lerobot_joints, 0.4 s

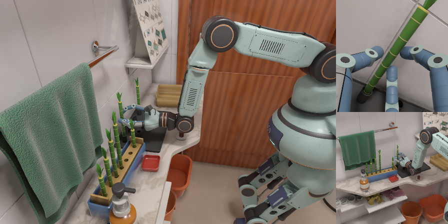R joints -6 63 100 5 -81 88, 685 57 125, 100 2 0, 2 -100 1, 28, tips 0 -23 148, 19 11 147, -19 11 147. Torso joints 286. Base. Camera 420 768 594, 10 -85 -51, -99 -12 1
{"j1.pos": -6.1, "j2.pos": 63.4, "j3.pos": 100.1, "j4.pos": 5.0, "j5.pos": -80.7, "j6.pos": 88.1, "grip.pos": 20, "thumb_x.pos": 0.0, "thumb_y.pos": -22.6, "thumb_z.pos": 148.2, "index_x.pos": 19.0, "index_y.pos": 11.1, "index_z.pos": 147.0, "middle_x.pos": -18.9, "middle_y.pos": 10.9, "middle_z.pos": 147.3, "t1.pos": 285.8, "forward.pos": 0.0, "left.pos": 0.0, "turn_left.pos": 0.0}

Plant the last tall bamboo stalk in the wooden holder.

{"j1.pos": -6.1, "j2.pos": 63.4, "j3.pos": 100.1, "j4.pos": 5.0, "j5.pos": -80.8, "j6.pos": 88.1, "grip.pos": 14, "thumb_x.pos": 0.0, "thumb_y.pos": -16.8, "thumb_z.pos": 147.7, "index_x.pos": 17.1, "index_y.pos": 9.9, "index_z.pos": 146.3, "middle_x.pos": -16.9, "middle_y.pos": 9.5, "middle_z.pos": 146.6, "t1.pos": 285.8, "forward.pos": 0.0, "left.pos": -0.2, "turn_left.pos": 0.0}
